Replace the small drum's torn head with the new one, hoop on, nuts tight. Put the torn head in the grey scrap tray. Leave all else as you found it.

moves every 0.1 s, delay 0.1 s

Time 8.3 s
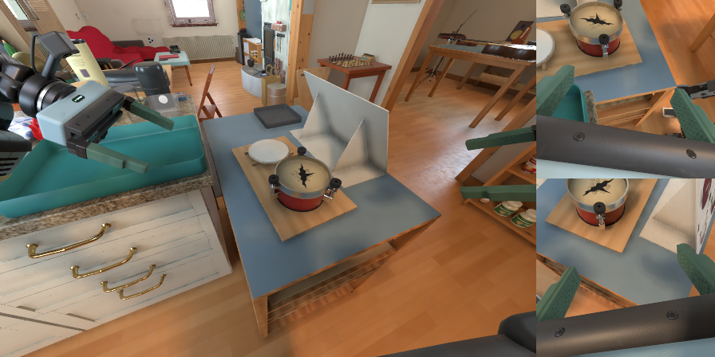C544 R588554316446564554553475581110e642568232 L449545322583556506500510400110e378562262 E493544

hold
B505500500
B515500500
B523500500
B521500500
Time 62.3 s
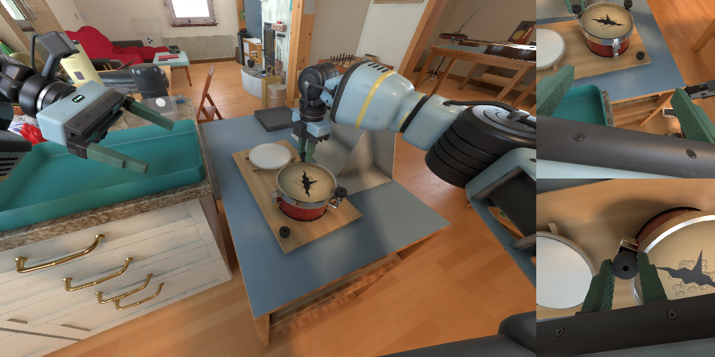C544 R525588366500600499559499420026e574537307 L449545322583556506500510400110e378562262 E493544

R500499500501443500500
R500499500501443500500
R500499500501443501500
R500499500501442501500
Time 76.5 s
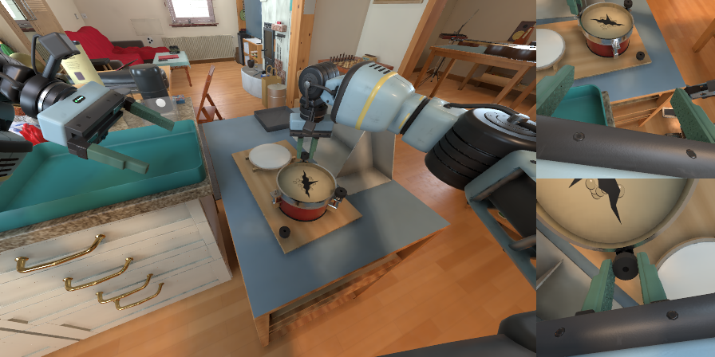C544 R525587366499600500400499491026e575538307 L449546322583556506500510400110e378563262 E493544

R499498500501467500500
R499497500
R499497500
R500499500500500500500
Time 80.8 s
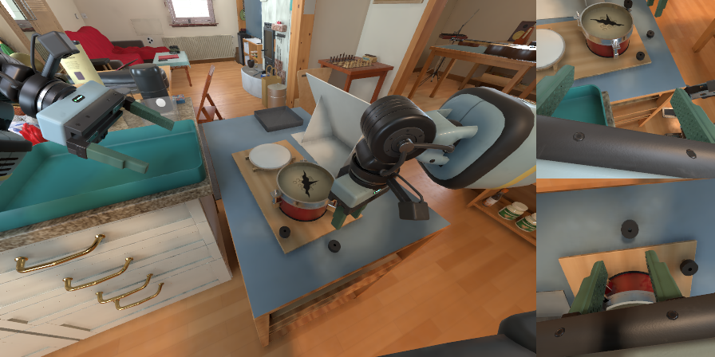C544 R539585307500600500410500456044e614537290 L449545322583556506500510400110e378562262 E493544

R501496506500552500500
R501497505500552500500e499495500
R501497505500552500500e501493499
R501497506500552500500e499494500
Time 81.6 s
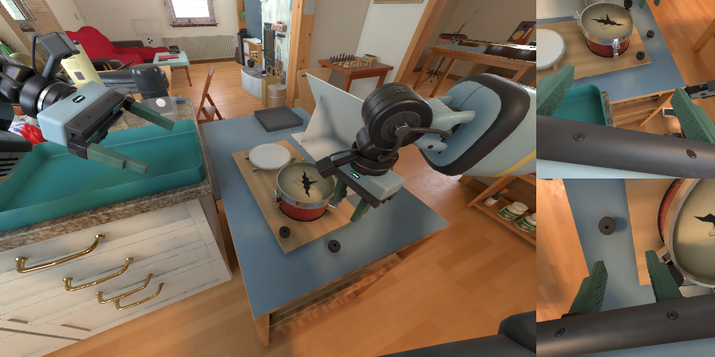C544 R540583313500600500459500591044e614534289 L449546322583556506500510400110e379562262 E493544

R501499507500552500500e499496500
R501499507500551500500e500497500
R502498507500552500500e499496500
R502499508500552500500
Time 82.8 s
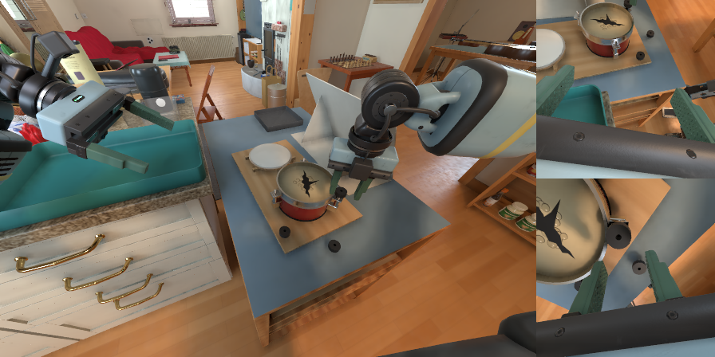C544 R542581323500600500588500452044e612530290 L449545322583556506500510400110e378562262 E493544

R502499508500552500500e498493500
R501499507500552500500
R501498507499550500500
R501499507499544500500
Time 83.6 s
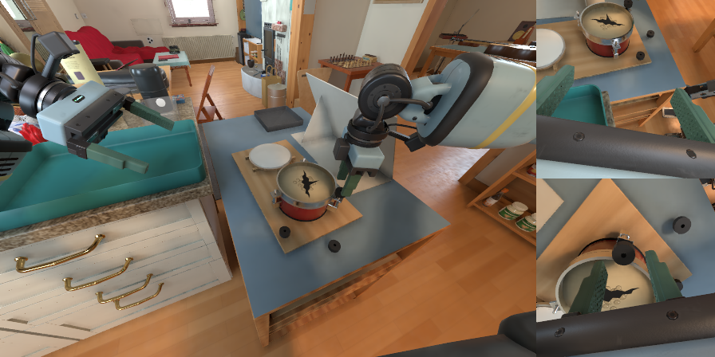C544 R543581328500600500491500400044e611528291 L449545322583556506500510400110e378562262 E493544

hold
hold
R501508500
R501515501
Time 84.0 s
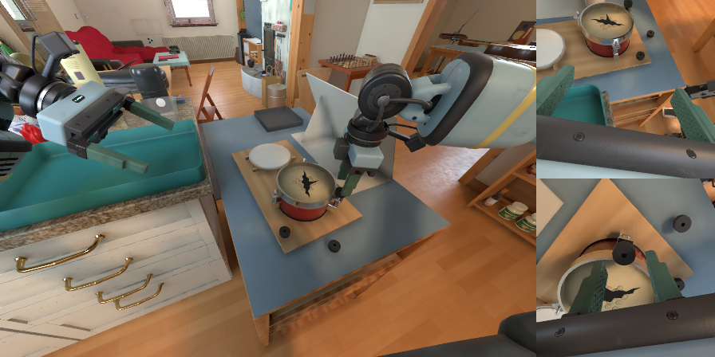C544 R543581328500600500490500400044e611528291 L449545322583556506500510400110e378562262 E493544

R501517501
R501514501
R500508500
R500502500500500500460
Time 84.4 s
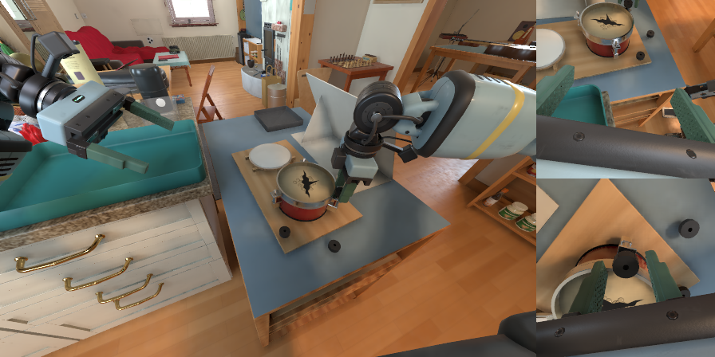C544 R543588329500600500490500400044e611531291 L449545322583556506500510400110e378562262 E493544

R500500500501500500460
R500500500501500500461
hold
R500500500500496500500
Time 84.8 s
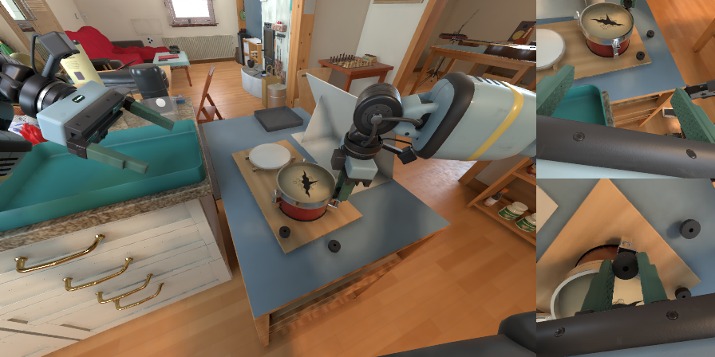C544 R543588329500600500490500400027e611531291 L449545322583556506500510400110e378562262 E493544

R500500500500476500500e499497500
R500500500500454500500
R500500500500444500500
R500500500501442500500
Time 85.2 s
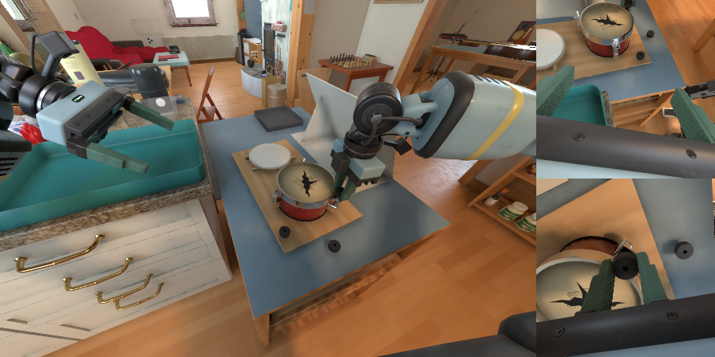C544 R543588329500600500537500407027e611531291 L449545322583556506500510400110e378562262 E493544

R500500500501443500500e500501500
R500500500501443500500
R500500500501443500500
R500500500501443500500
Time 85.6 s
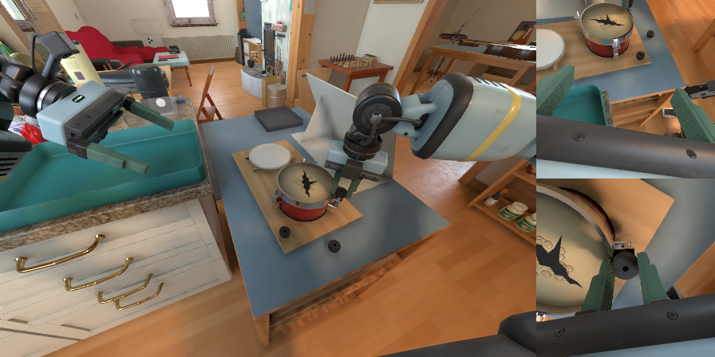C544 R543588329500600500595500468027e611532291 L449545322583556506500510400110e379562262 E493544

R500500500501442500500e501502500
R500500500500442500500
R500500500500443500500e501501500
R500500500500443501500
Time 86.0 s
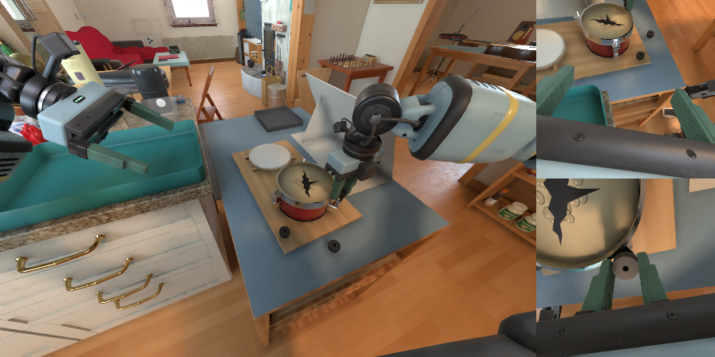C544 R543588329500600500585500553027e611534292 L449546322583556506500510400110e378562262 E493544

R500500500500443501500
R500500500500443500500e501499500
R500500500500442501500
R500500500500443501500
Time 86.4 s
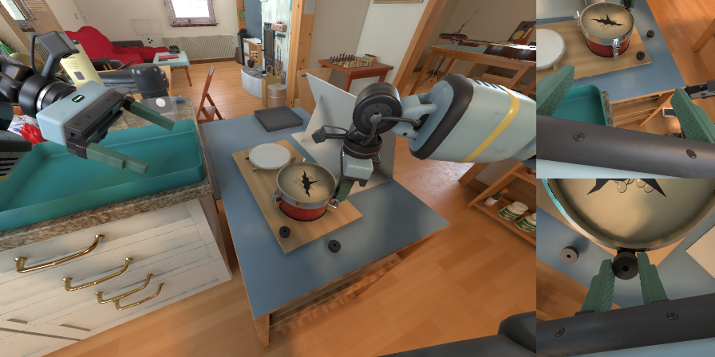C544 R543587329500600500502500600027e611534291 L449545322583556506500510400110e379562262 E493544

R500500500500443500500
R500499500500443500500e500500500
R500499500500443500500
R500499500501442500500
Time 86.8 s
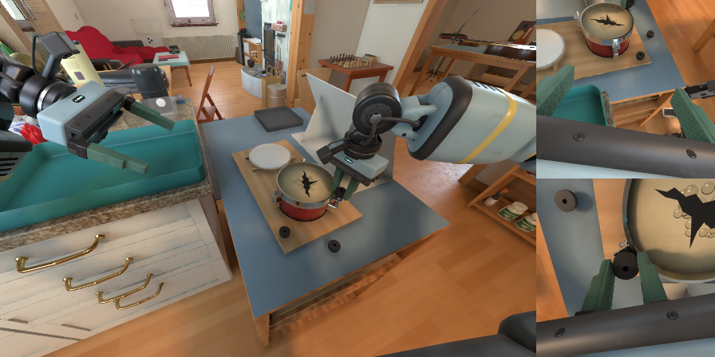C544 R543588329500600499433501574027e611536292 L449546322583556506500510400110e379563262 E493544

R500499500501442500500
R500499500500443500500e502500499
R500499500500443500500
R500499500500443500500
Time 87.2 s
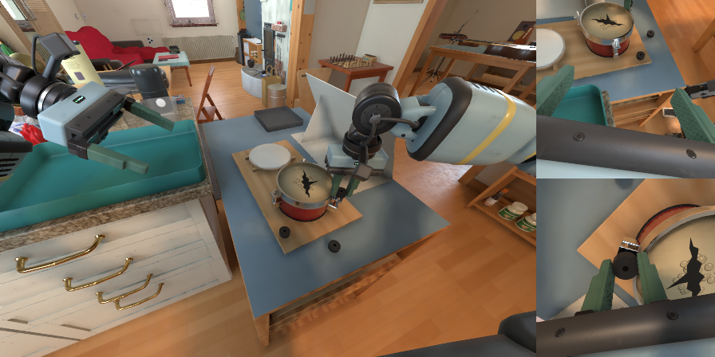C544 R543588329501600500400501495027e611536292 L449546322583556506500510400110e378562262 E493544

R500499500500443501500e500501500
R500499500500447501510
R500499500500467500500
R500500500
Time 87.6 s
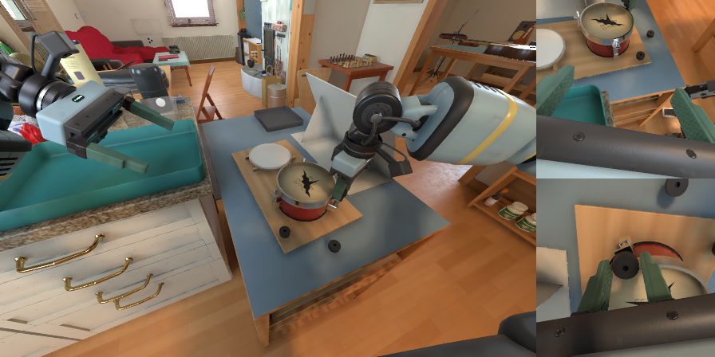C544 R543587329500600500434500425037e611537292 L449545322583556506500510400110e379562262 E493544

hold
hold
hold
R500500500500524501500
R500500500500548501500e501497499
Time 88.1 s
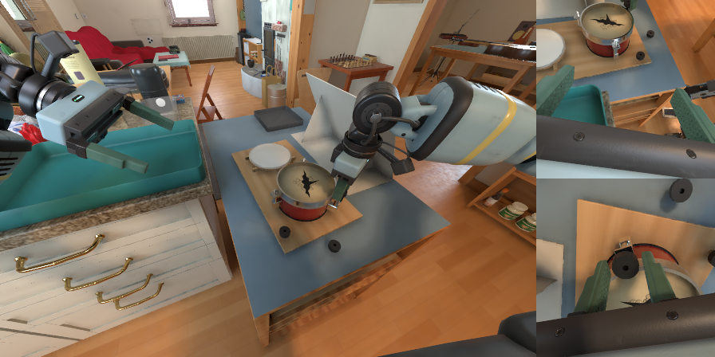C544 R543587329501600500437500422037e611537292 L449545322583556506500510400110e379562262 E493544

R500500500500557501500
R500500500500558500500
R500500500500558500500e501497499
R500500500500557500500
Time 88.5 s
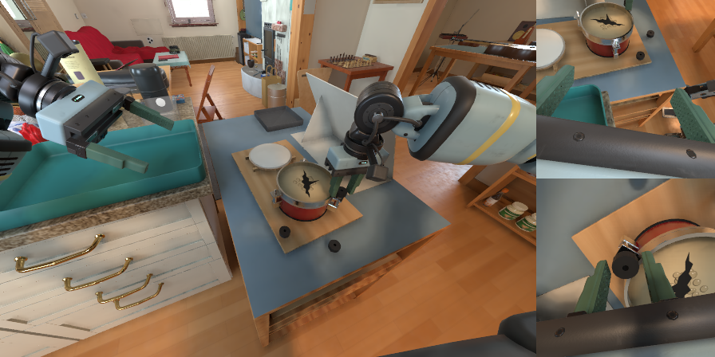C544 R543587329500600500400500491037e612537292 L449545322583556506500510400110e379562262 E493544

R501500500500557500500
R501501500499557500500e500497500
R500500500500557500500
R499500500500557500500
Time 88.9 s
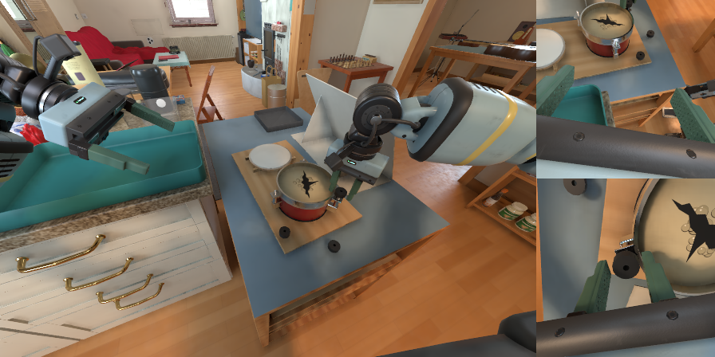C544 R543588329500600500429500571037e611536291 L449546322583556506500510400110e378563262 E493544

R500500500500557500500
R500500500500557500500e500497500
R500500500500557500500
R500500500500557500500
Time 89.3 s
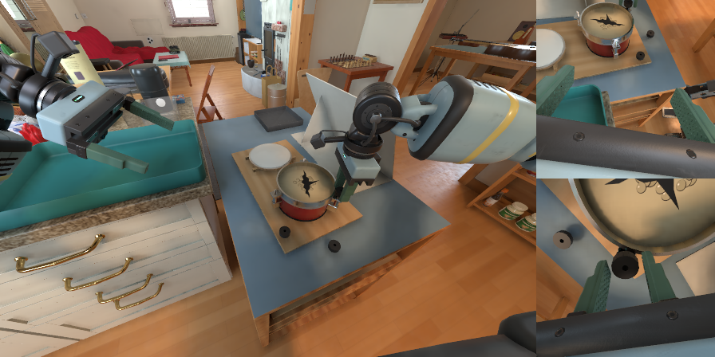C544 R543587329501600500510500600037e611535292 L449545322583556506500510400110e378562262 E493544

R500500500500557500500e501496500
R501500500500557500500
R500500500500557500500
R500501500500557500500
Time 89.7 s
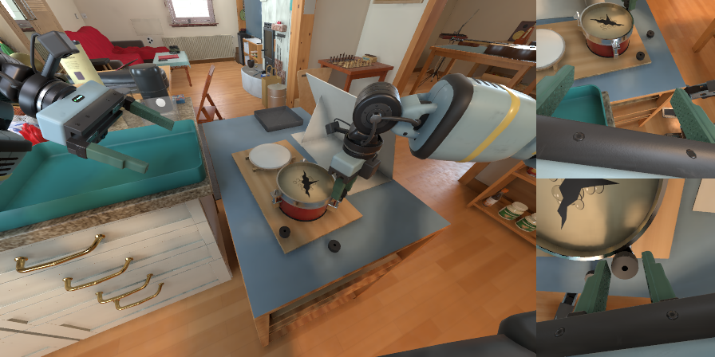C544 R543587329501600500582500557037e611533291 L449545322583556506500510400110e379562262 E493544

R500500500500558500500e500496499 Le500500500
R500500500500558500500
R500500500500557500500
R500500500500557500500e500495499
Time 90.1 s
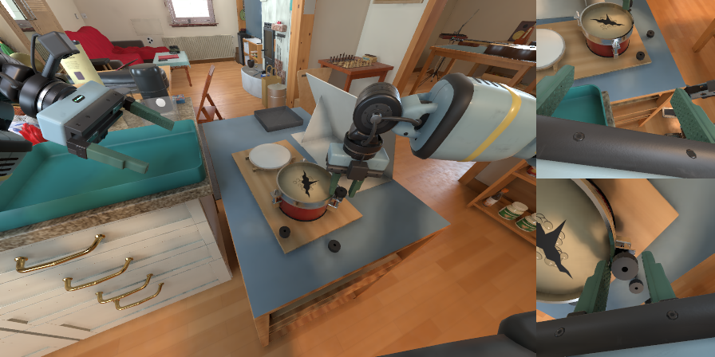C544 R543588329500600500596500472037e611533291 L449545322583556506500510400110e379562262 E493544

R500500500500557500500
R500500500500557500500
R500500500499557500500
R500500500499554501463
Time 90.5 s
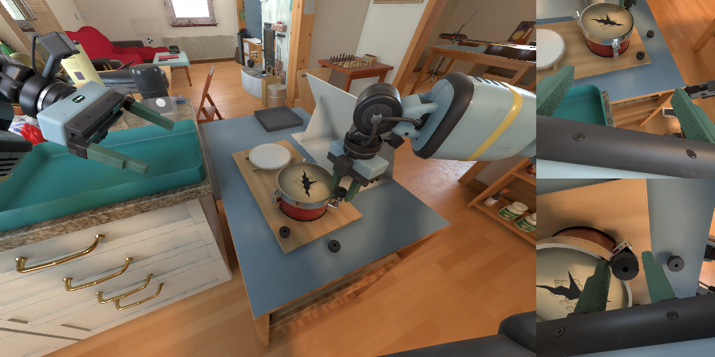C544 R543588329500600500541500409037e611532291 L449546322583556506500510400110e379562262 E493544

R500500500500533500500e500495499
R500500500500511500500
hold
R500500500500496500500
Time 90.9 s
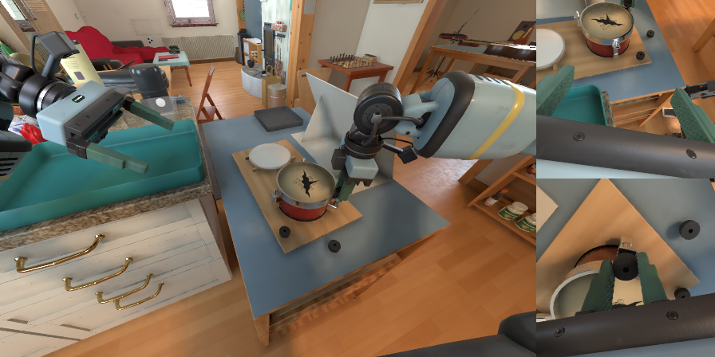C544 R543588329500600500490500400026e611530291 L449545322583556506500510400110e379562262 E493544

R500500500500476500500
R500500500500454500500
R500500500501444500500
R500500500501443500500e500501500
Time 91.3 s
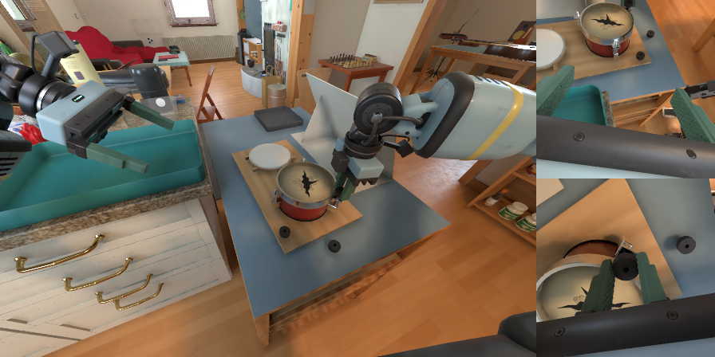C544 R543588329500600499537499407026e611532291 L449545322583556506500510400110e379562262 E493544

R500500500501443500500
R500500500501443500500
R501500499501442500500
R501500499501443500500e501500499
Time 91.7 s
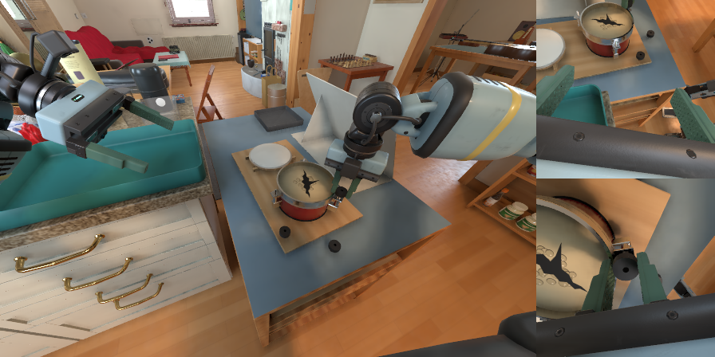C544 R543587329500600499591499458026e611532291 L449545322583556506500510400110e379562262 E493544

R501500499500443500500
R501500499500442500500
R501500499500443500500
R502500500500443500500e501500500
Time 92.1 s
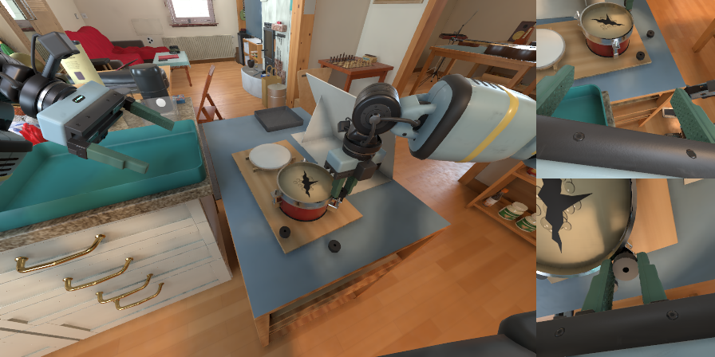C544 R543588329501600500590499544026e611534291 L449546322583556506500510400110e379562262 E493544

R502499500500443500500
R502499500500443500500
R501499500500443500500
R501499500500442500500e500500500
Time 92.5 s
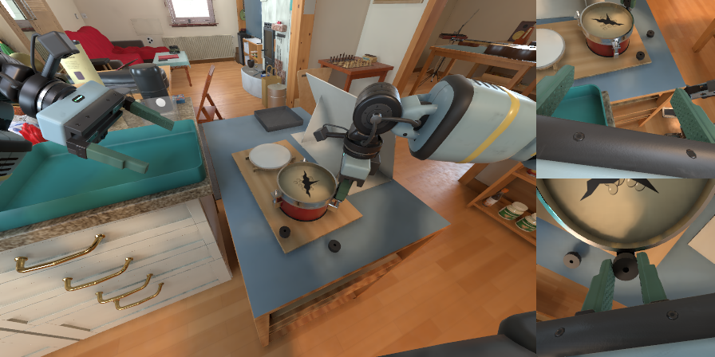C544 R543588329501600500525500597026e611535291 L449545322583556506500510400110e379562262 E493544

R501499500500442500500
R501499500500443500500
R500499500500443500500e502501499
R500499500500443500500
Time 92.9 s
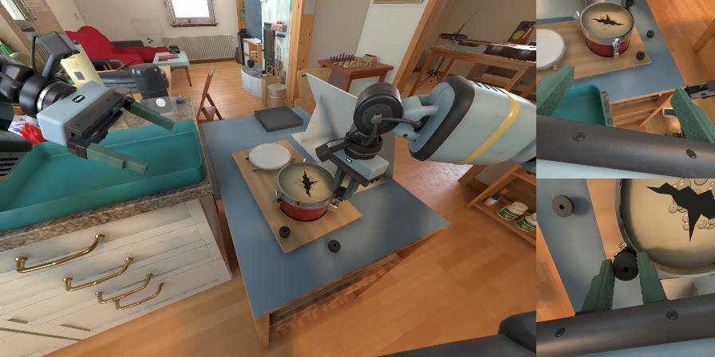C544 R543588329500600500432500574026e612536291 L449546322583556506500510400110e379562262 E493544

R500499500500443500500
R500499501501443500500e500501500
R499499501501443500500
R499499501500442500500
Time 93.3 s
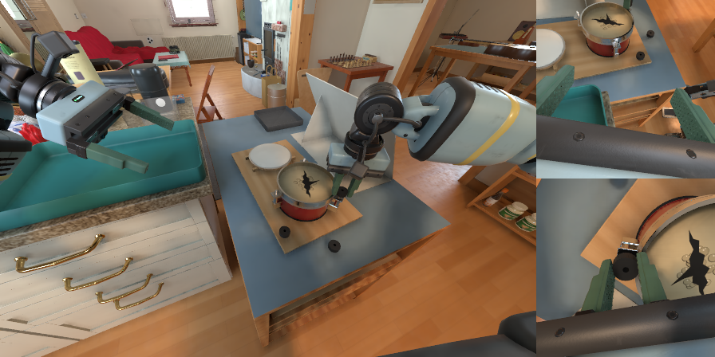C544 R543588329500600500400500507026e612536291 L449545322583556506500510400110e378562262 E493544

R499499500500443501500e500500500
R499500500500447501511
R499499500500466500500
hold
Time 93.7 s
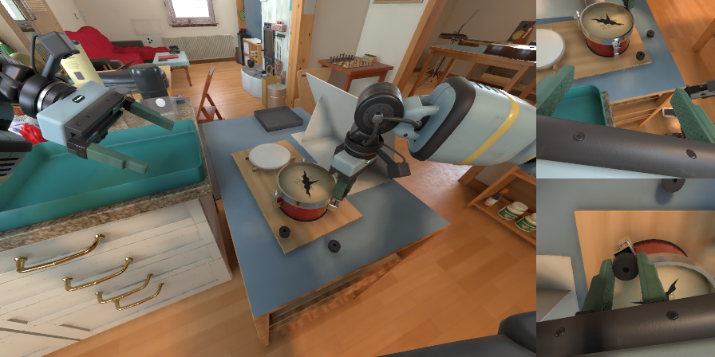C544 R544587329500600500430500429032e612537291 L449545322583556506500510400110e378562262 E493544

hold
hold
hold
R500501500500524500500
R500501500500549500500
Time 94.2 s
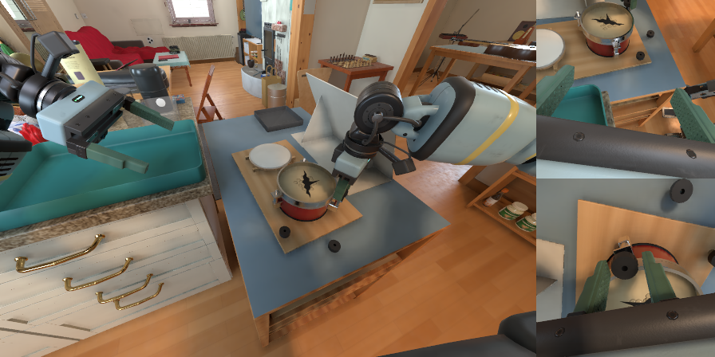C544 R543587329500600500437500422037e612537292 L449545322583556506500510400110e378562262 E493544

R500500500500557500500e501495499
R500499500500557500500
R500499500500557500500
R500500500500557501500
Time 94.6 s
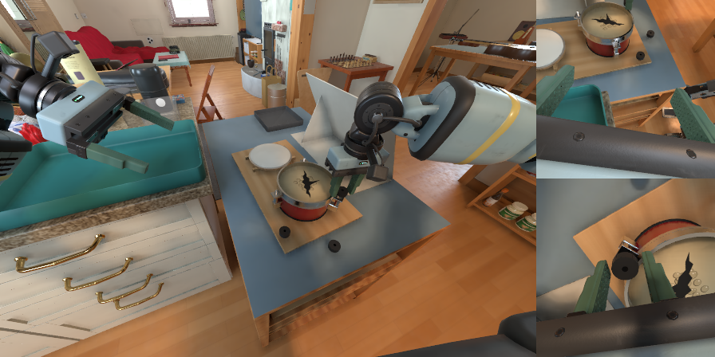C544 R543587329500600500400500502037e612536291 L449545322583556506500510400110e379562262 E493544

R500500500500557501500e501497499
R500500500500557500500
R500500500500557500500
R500501500499557500500
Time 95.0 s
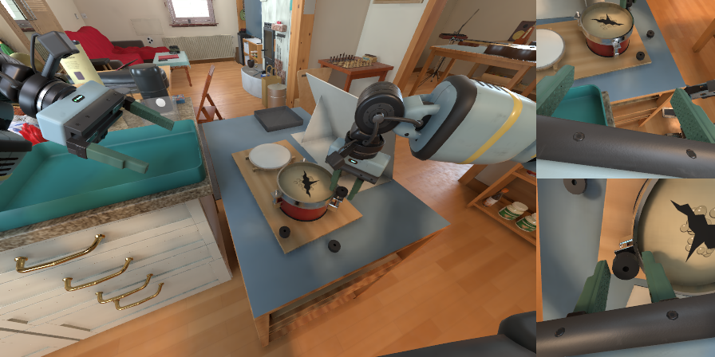C544 R543587329500600501438500578037e612535291 L449545322583556506500510400110e378562262 E493544

R500500500499557500500e500497500
R500500500500558500500
R500500500500557500500
R500500500500557500500e500496500
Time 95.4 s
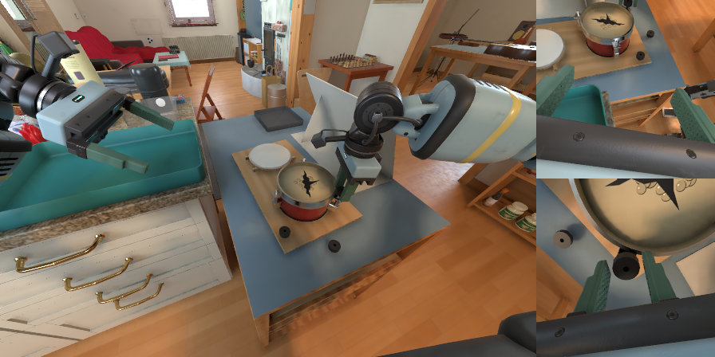C544 R543587329500600500521500598037e612535291 L449545322583556506500510400110e379562262 E493544

R500500500500557500500
R500499500500557500500
R500500500500557500500
R500500500500557500500e499495500 Le500500500
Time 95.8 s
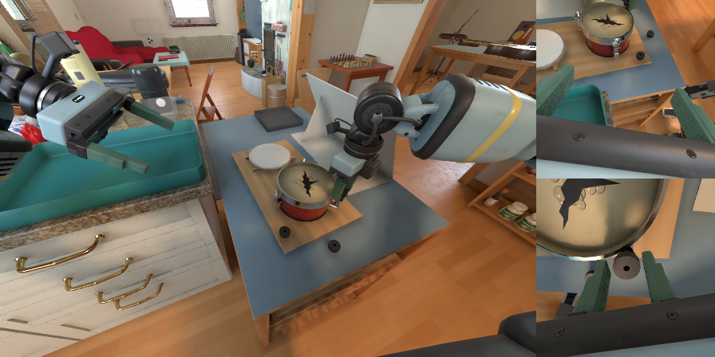C544 R543587329500600500588500547037e612534291 L449545322583556506500510400110e379562262 E493544

R500500500499557500500
R499500500499557500500
R500500500500557500500
R500500500500558500500e500496499
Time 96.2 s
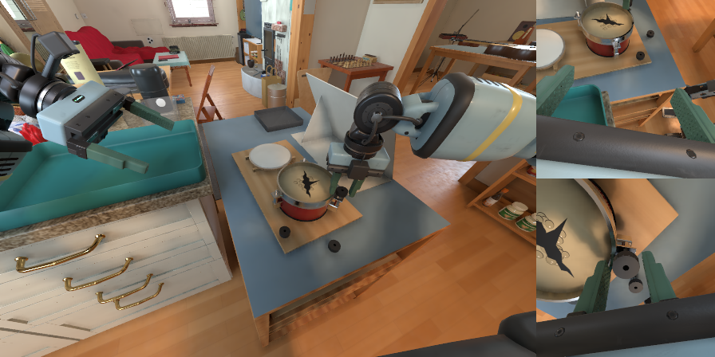C544 R543587329500600499596500473037e611533291 L449545322583556506500510400110e379562262 E493544

R500500500500557500500
R500500500500557500500
R500500500499557500500e499496500
R500500500499553500463
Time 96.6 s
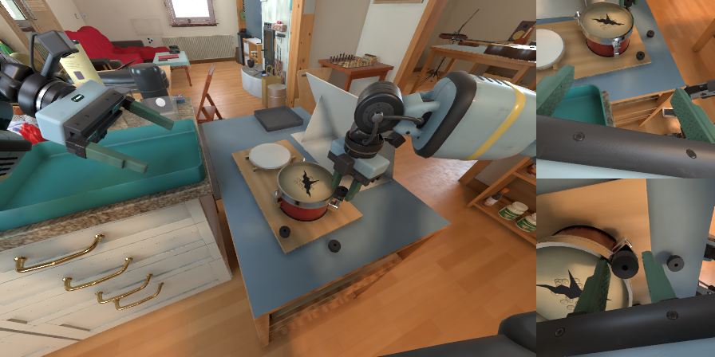C544 R543587329500600500541500409037e612531291 L449545322583556506500510400110e379562262 E493544

R500500500500533500500
hold
hold
R500500500500496500500
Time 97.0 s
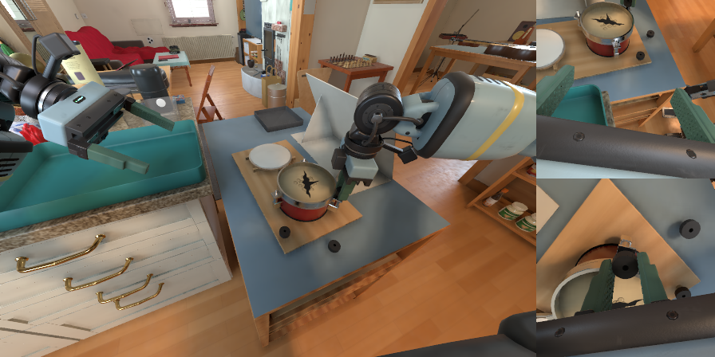C544 R543588329500600500490500400027e612531291 L449546322583556506500510400110e379563262 E493544

R500500500500476500500
R500500499500454500500
R500500500500444500500e500501500
R500500500500443500500
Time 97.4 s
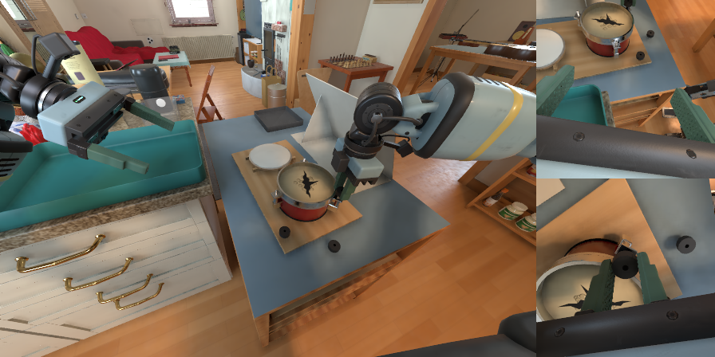C544 R543588329500600500526500404027e611532291 L449546322583556506500510400110e378563262 E493544

R500500500501443500500
R500500500501443500500e500501500
R500500500501443500500
R500500501501442500500
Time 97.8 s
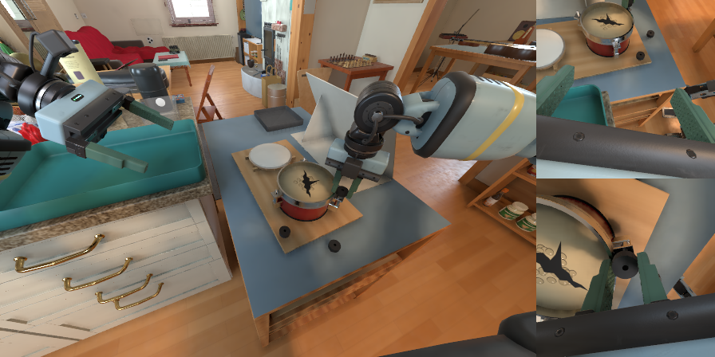C544 R544587328500600499595499468027e611532291 L449545322583556506500510400110e378562262 E493544

R499500501501442500500e499502501
R499500501501443501500
R499500501500443501500
R499500501500443500500e501501500
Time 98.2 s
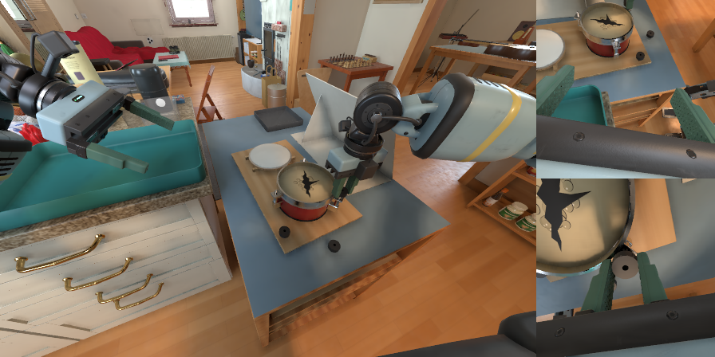C544 R544587329501600500590499543027e611534291 L449545322583556506500510400110e378562262 E493544

R499500501501443501500
R499500500500442501500
R498500500500443500500e499501501
R498500500500442500500
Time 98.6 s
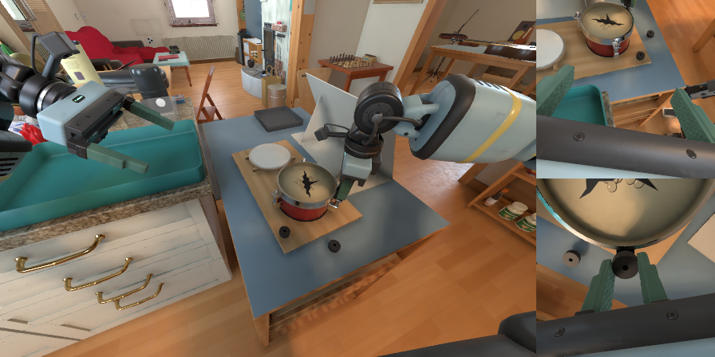C544 R544587329501600500525500597027e612535291 L449545322583556506500510400110e378562262 E493544

R498500500500442501500
R499500500500443501500e500500500
R499500500500443501500
R499500500500442501500
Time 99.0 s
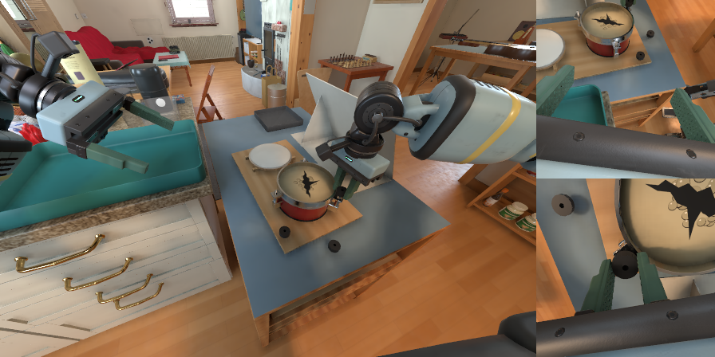C544 R544587329501600500441500581027e612535291 L449545322583556506500510400110e378562262 E493544

R499500499500443501500
R499500499500443500500e500500500
R499500499500442500500
R499500499500443501500
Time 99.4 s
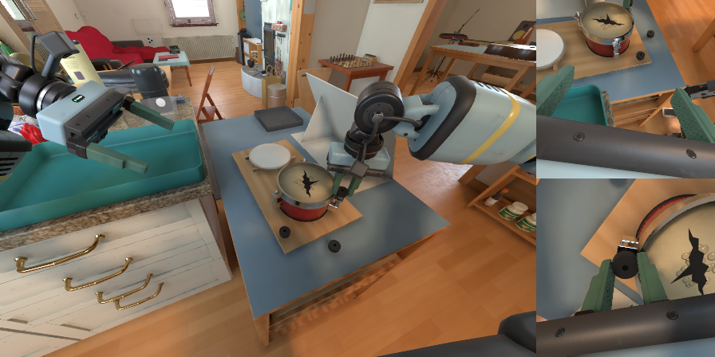C544 R544587329500600500400500506027e612536291 L449545322583556506500510400110e378562262 E493544

R500500499500443501500
R500499499500447500510e500499500
R500500499500466500500
hold
